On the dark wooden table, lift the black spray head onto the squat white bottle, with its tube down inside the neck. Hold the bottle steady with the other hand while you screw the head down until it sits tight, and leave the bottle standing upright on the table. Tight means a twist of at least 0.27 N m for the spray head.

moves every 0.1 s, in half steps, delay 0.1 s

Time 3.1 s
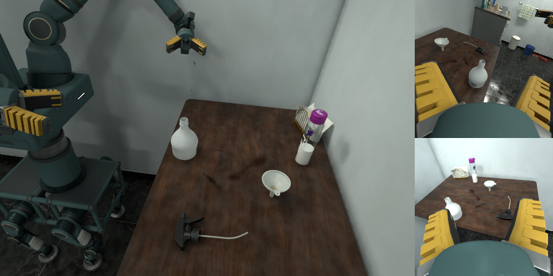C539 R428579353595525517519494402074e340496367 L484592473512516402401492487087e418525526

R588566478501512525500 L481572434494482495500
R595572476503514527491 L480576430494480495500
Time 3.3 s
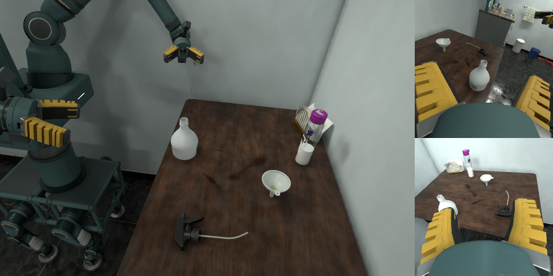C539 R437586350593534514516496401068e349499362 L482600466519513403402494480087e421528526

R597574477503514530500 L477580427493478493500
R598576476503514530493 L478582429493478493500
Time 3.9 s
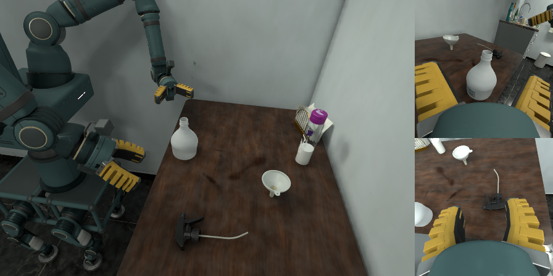C539 R469611342579561502501501400056e380515352 L475628444544502410410498456087e435552522

R584586476500514524500 L488570462493478493500
R578590479500514521500 L492546476497486494500
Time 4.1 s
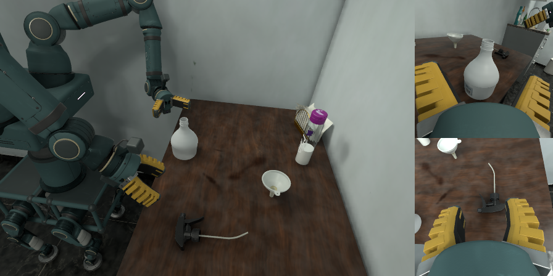C539 R479621340573568498496502400056e390522352 L474636440552498415415499448087e439562520

R576592480499512518500 L495524487500492497500
R571590478498512517500
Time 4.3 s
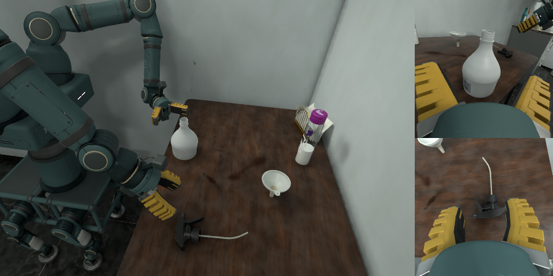C539 R487631338568574495492502400056e399532351 L473639438555497416416500445087e440566519

R556572483498510514500
R538548491500508508500 L500500500
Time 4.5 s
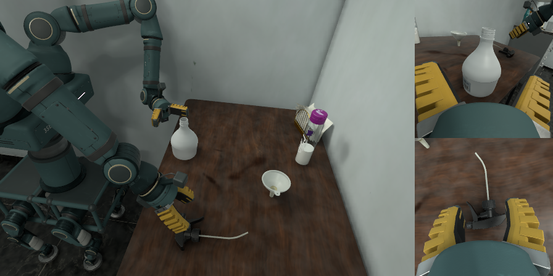C539 R494639336563577493488500401056e405540352 L473639438555497417417500445087e440566519

R521526492499504504500
R507510495499502501500
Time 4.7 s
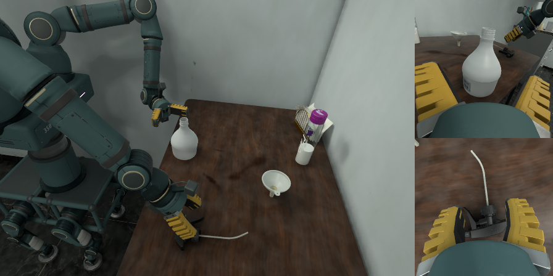C539 R496643335561579492486500401056e408544351 L473639438555497417417500445087e440566519

hold
hold
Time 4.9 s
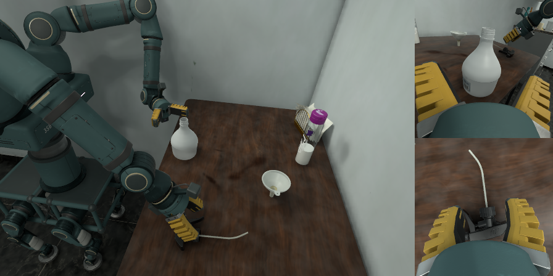C539 R496643336561579491486500401056e408544352 L473639438555497417416500445087e440566519

hold
hold
R501506499500500500488 L505500491
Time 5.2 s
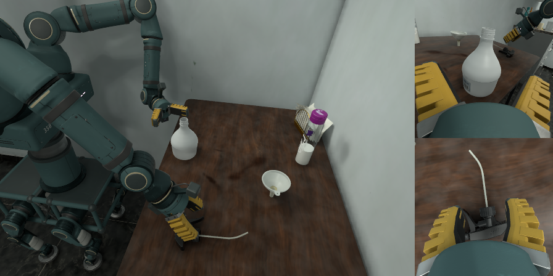C539 R496643335561579491486500401056e408544352 L473639438555497417416500445087e440566519

R504512498500500500479 L513500480
R508526497 L524500459
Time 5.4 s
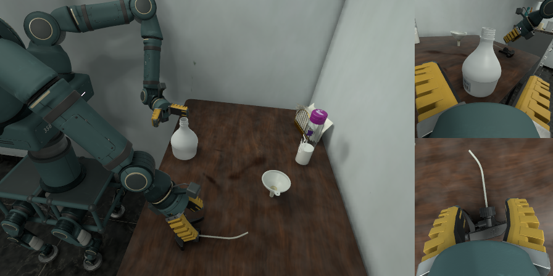C539 R496643335561578491486500401055e408545352 L474639437555497416416500445087e441567517

R513536495 L533502446
R514538497500502500500 L534502445
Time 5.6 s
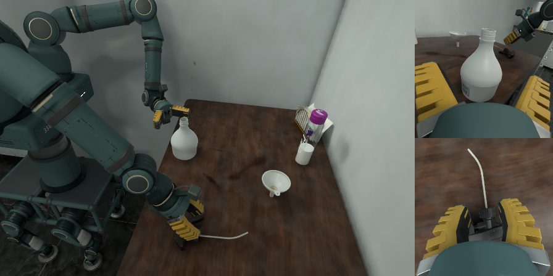C539 R497647335561579491486500401037e410549351 L477639432555497416416500445087e442568513

R514536497 L532500450
R511530499 L528500458
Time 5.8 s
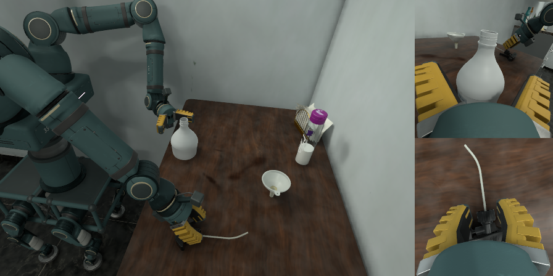C539 R499651335561579491485500401037e412553352 L480639426555497416416500445087e443569509

R508528497 L522500464
R508524497 L516500474
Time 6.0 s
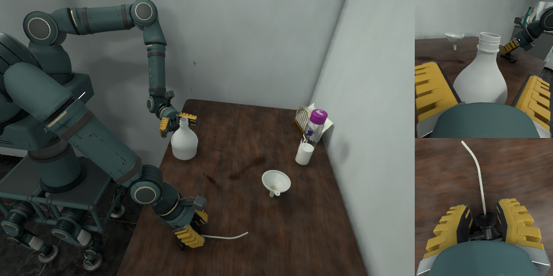C539 R500654334561579491485500401037e413556352 L483639422555497416416500445087e444571506

R507522498 L511500485
R506514500
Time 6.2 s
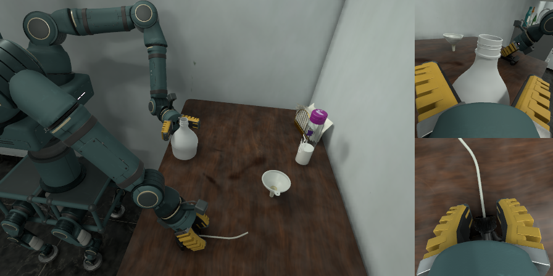C539 R501657334561579491485500401037e414558351 L485639419555497416416500445087e444571505

R503510500 L501500499
hold
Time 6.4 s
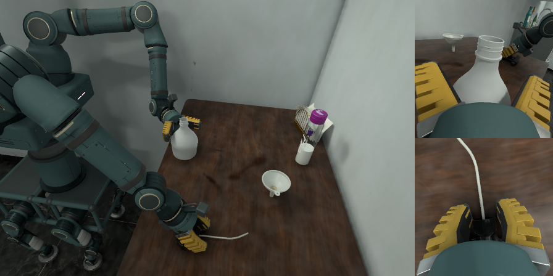C539 R502658334561579491485500401037e414560351 L485639419555497416416500445087e444571505

hold
hold
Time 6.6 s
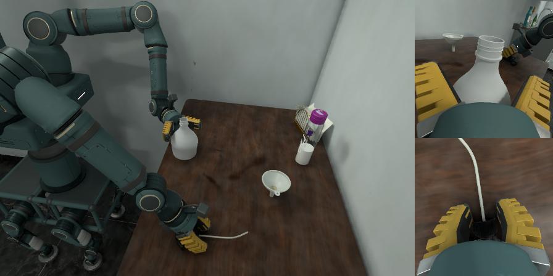C539 R502658334561579491485500401037e414560351 L485639419555497416416500445087e444571505

hold
R499498501500500500463 L500500500499500499463
hold
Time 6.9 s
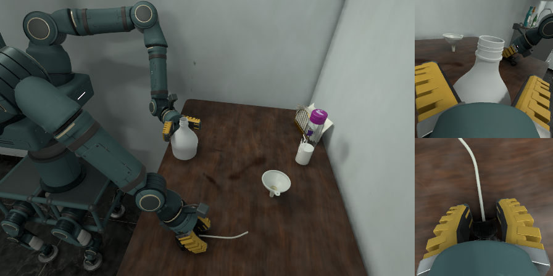C539 R501658334561579491485500401037e414559352 L485639419555497416416500445087e444571505

hold
hold
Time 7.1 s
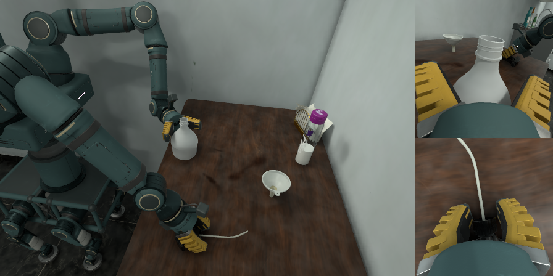C539 R501658334561579491485500401037e414559352 L485639419555496417416500445082e444572505

hold
hold
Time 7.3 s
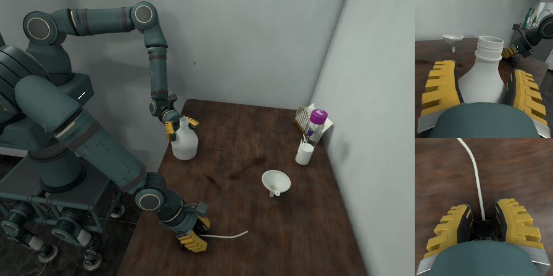C539 R501658334561579491485500401030e414559352 L485639419555496417416500445061e444571505

hold
R500496500 L500506500
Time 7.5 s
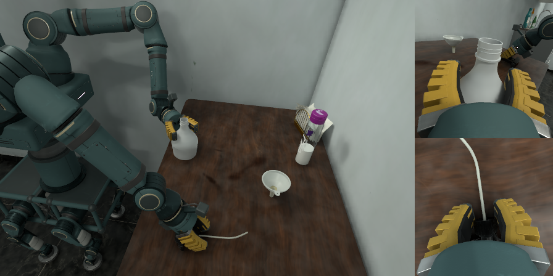C539 R501658334561579491485500401030e414559352 L485639419555496417416500445059e444571505

R500486500 L500508500
R499468504497496500500 L500510500
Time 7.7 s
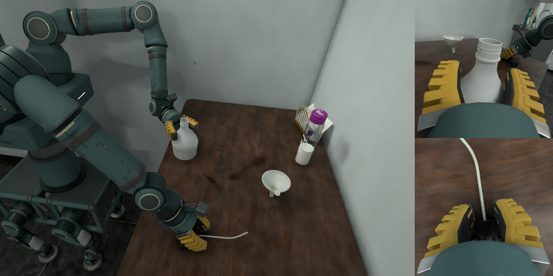C539 R501657334561578491485500401030e414558352 L485639419555496417416500445058e444571505

R498452511494490500500 L500512500
R497436524487480499500 L500514500501500501490
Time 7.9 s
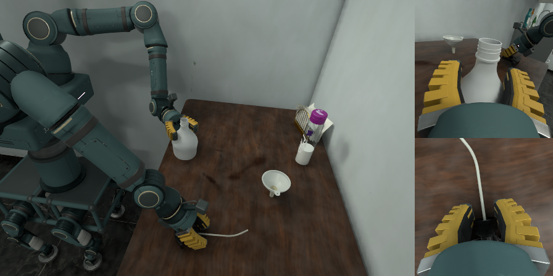C539 R501653335562578491487498401030e412554352 L485639419555495417416500445057e444571505

R495422538483472498500
R492420544480468498500
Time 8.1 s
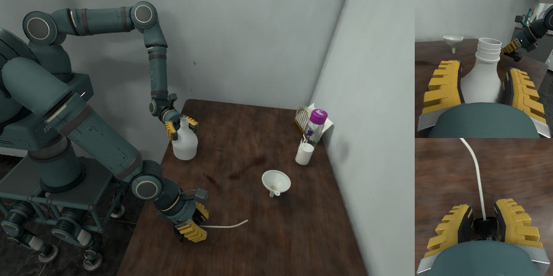C539 R500645338563577492496493400030e411546355 L485639419555495417416500445057e444571505

R492424541479468500500
R496444531484474499500
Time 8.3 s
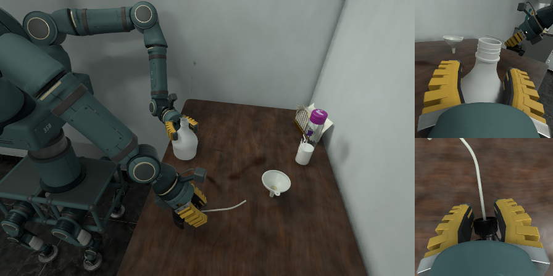C539 R499636343565576494508485402030e408538357 L485639419555495417416501445056e444571505

R498466520492484500500
R499488507
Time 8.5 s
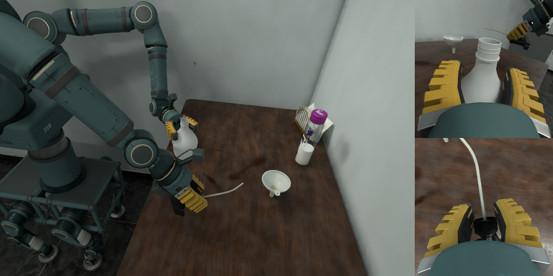C539 R499630346565576495516480403030e406535357 L485639419555495417416501445056e444571505

hold
R503502500500498500500
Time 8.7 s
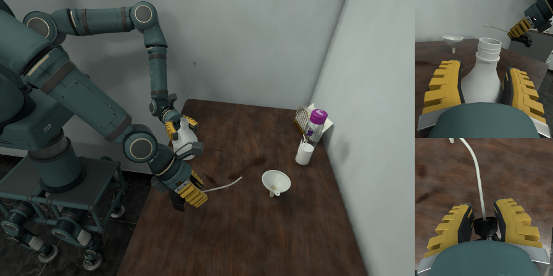C539 R498629347565576496518479404030e406535357 L485639419555495417417501445056e444571505

L500514500
hold
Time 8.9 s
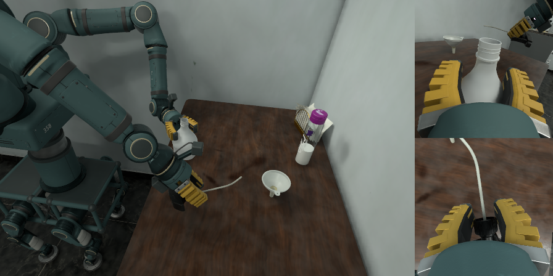C539 R498629347565576496519479404030e405535356 L485639419555495417417501445056e444571505

hold
hold
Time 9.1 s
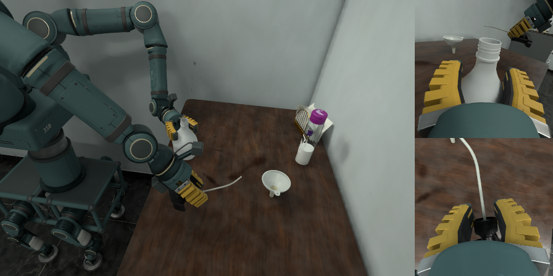C539 R498629347565576496519479404030e405535356 L485639419555495417417501445055e444572505

hold
R503502500
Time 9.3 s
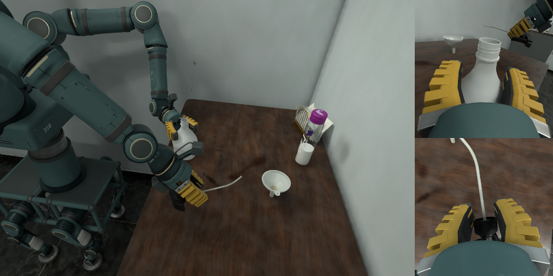C539 R498629347565576496519479404030e405535356 L485639419555495417417501445055e444571505

hold
hold
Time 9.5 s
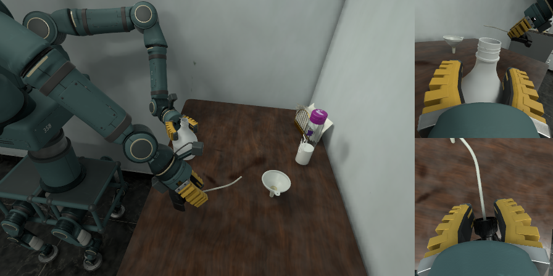C539 R499629347565576496519479404030e405535356 L485639419555495417417501445055e444571505

R501502499
hold
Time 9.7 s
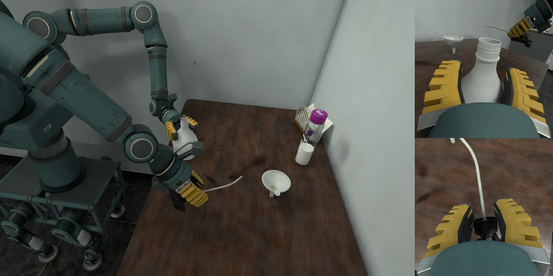C539 R499629347565576496519479404030e405535356 L485639419555495417417501445056e444571505

R502496504497496500500
R501488511493490499500
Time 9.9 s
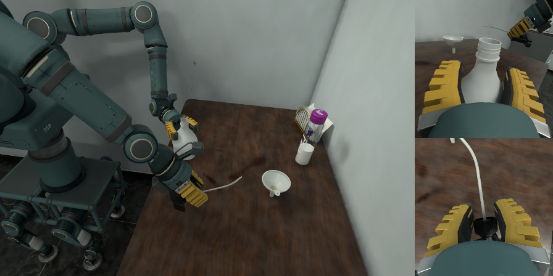C539 R499629347565576496519479404030e405535356 L485639419555495417417501445055e444571505

R495470526483478498500
R492450544471464496500
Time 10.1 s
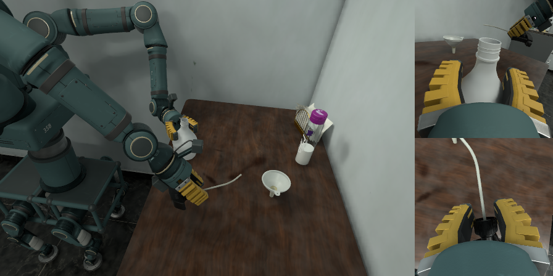C539 R498627348566575497524475406030e405532359 L485639419555495417417501445055e444571505

R490436556464454492500e483440552
R490430561461448492500e474442541
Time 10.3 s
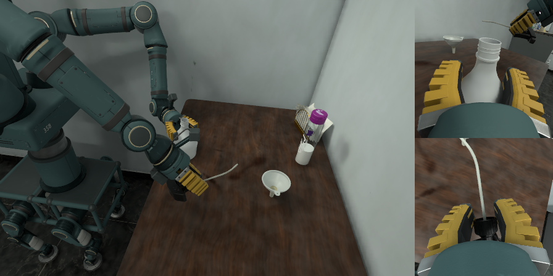C539 R497621354568573498537463415030e403525365 L485639419555495417417501445055e444572505

R490432558460448493500
R489432563459446492500
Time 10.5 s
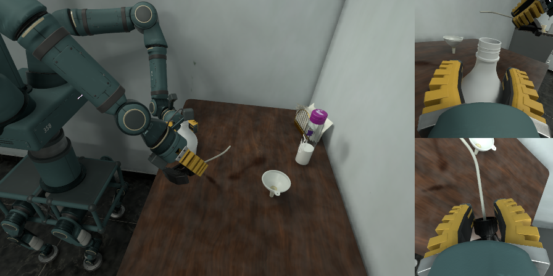C539 R496613361571571501551450430030e400519370 L485639419555495417417501445055e444571505

R489444563459448492500
R489456560458450489500
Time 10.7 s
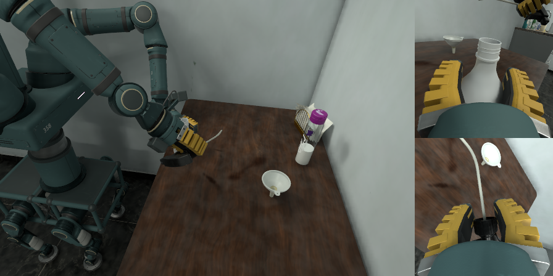C539 R494605368573569504561438451030e397514375 L485639419555495417417501445055e444572505

R490468561457450488500
R490474561454452485500
